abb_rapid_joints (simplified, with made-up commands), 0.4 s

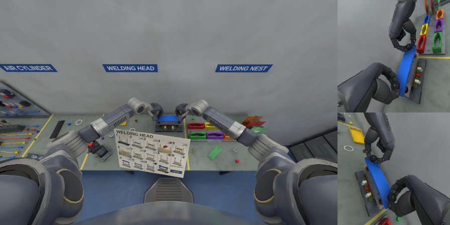R joints 41 49 -90 82 41 -49 12, 535 -81 172, 0 -1 -100, 83 56 0, 19, tips 15 30 124, 24 64 125, 5 63 125, -10 41 58, -22 41 52. L joints 40 51 -90 80 52 -46 -1, 535 76 172, 0 0 -100, -73 68 0, 20, tips 14 -29 124, 23 -63 125, 6 -65 125, -10 -41 57, -21 -41 52. Torso joints 770. Base. Head 0 54. Camera 107 0 821, 58 0 -81, 0 -100 0
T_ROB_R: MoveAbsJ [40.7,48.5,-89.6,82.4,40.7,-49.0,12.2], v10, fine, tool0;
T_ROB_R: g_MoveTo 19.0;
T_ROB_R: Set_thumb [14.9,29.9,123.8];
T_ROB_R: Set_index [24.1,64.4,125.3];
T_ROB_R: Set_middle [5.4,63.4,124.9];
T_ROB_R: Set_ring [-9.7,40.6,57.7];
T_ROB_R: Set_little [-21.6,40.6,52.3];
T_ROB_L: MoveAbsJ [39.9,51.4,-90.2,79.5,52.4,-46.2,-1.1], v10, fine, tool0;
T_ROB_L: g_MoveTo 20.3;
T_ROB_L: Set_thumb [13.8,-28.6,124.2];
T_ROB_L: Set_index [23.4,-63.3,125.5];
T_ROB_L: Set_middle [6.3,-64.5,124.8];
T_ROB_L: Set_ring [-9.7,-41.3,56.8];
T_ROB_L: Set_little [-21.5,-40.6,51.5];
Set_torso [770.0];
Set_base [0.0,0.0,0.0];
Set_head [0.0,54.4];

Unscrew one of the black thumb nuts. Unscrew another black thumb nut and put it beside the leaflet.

T_ROB_R: MoveAbsJ [36.2,56.4,-88.2,68.2,84.0,-50.9,-46.8], v150, fine, tool0;
T_ROB_R: g_MoveTo 4.6;
T_ROB_R: Set_thumb [17.5,49.0,117.5];
T_ROB_R: Set_index [21.9,53.2,121.8];
T_ROB_R: Set_middle [5.5,53.8,121.4];
T_ROB_R: Set_ring [-10.6,42.6,55.6];
T_ROB_R: Set_little [-21.4,41.1,51.2];
T_ROB_L: MoveAbsJ [33.6,40.1,-82.4,85.2,13.3,-63.9,47.2], v150, fine, tool0;
T_ROB_L: g_MoveTo 4.5;
T_ROB_L: Set_thumb [18.9,-51.7,116.1];
T_ROB_L: Set_index [21.6,-51.0,121.4];
T_ROB_L: Set_middle [5.3,-54.3,120.7];
T_ROB_L: Set_ring [-10.2,-42.7,55.7];
T_ROB_L: Set_little [-21.5,-41.7,51.0];
Set_base [-0.1,0.0,0.0];
